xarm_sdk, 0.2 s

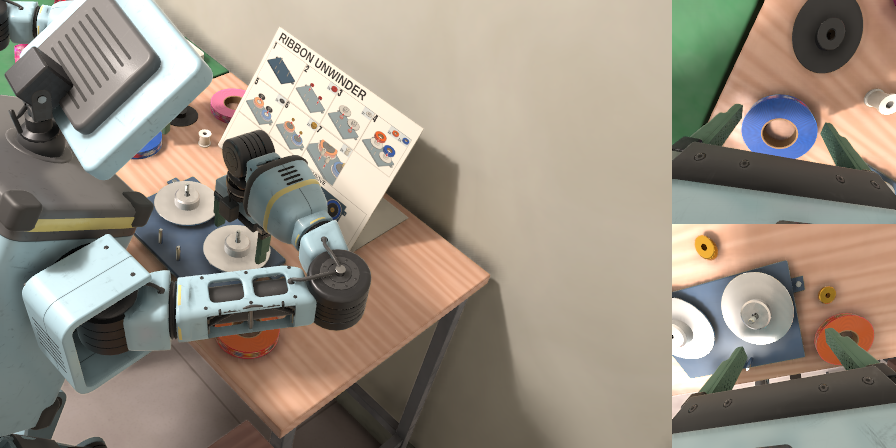R 420 -143 963, 0 0 -100, -2 -100 0, 110. L 534 325 897, 0 -1 -100, 35 -94 1, 110. Base. Camera -331 -908 2054, 58 43 -69, 70 -70 15
right.set_servo_cartesian([419.5, -142.8, 963.0, -179.9, -0.1, -1.0])
right.set_gripper_position(848)
left.set_servo_cartesian([534.0, 325.2, 896.5, 179.6, -0.1, 20.7])
left.set_gripper_position(850)
base.move(0.0, 0.0, 0.0)

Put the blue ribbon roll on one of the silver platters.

right.set_servo_cartesian([410.0, -197.5, 962.4, -180.1, 0.1, -1.0])
left.set_servo_cartesian([534.1, 325.1, 896.4, 179.7, -0.1, 20.7])
